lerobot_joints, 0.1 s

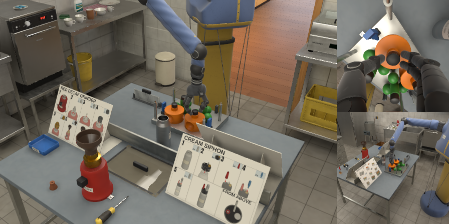R joints 96 44 -129 92 -55 2 -135, 772 -397 149, 0 -1 -100, 4 -100 1, 39, tips 0 -32 177, 15 30 179, -15 30 178. Torso joints 928. Base. Camera 2363 -852 1192, -83 15 -54, 19 98 -1
{"j1.pos": 96.1, "j2.pos": 44.5, "j3.pos": -129.3, "j4.pos": 92.3, "j5.pos": -55.3, "j6.pos": 2.5, "j7.pos": -134.8, "grip.pos": 26, "thumb_x.pos": 0.0, "thumb_y.pos": -32.0, "thumb_z.pos": 176.9, "index_x.pos": 15.2, "index_y.pos": 29.6, "index_z.pos": 178.5, "middle_x.pos": -15.2, "middle_y.pos": 30.0, "middle_z.pos": 178.3, "t1.pos": 928.2, "forward.pos": 0.0, "left.pos": 0.0, "turn_left.pos": 0.0}

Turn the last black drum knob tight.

{"j1.pos": 96.9, "j2.pos": 44.1, "j3.pos": -130.7, "j4.pos": 92.4, "j5.pos": -54.4, "j6.pos": 3.0, "j7.pos": -144.9, "grip.pos": 26, "thumb_x.pos": 0.0, "thumb_y.pos": -31.8, "thumb_z.pos": 176.9, "index_x.pos": 15.2, "index_y.pos": 29.5, "index_z.pos": 178.6, "middle_x.pos": -15.2, "middle_y.pos": 30.6, "middle_z.pos": 178.2, "t1.pos": 928.8, "forward.pos": 0.0, "left.pos": 0.0, "turn_left.pos": 0.0}
